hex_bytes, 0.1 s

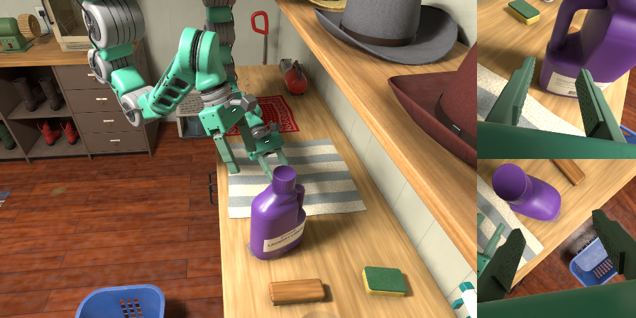R 10 438 524, 36 90 -25, -42 -9 -90, 84. L 128 619 654, 42 40 -82, -89 0 -46, 50. Base. Camera 1664, 0 64 77, 100 0 0

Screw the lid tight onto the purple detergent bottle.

8008008008008008003247FB80A7FB80080080084E800800800
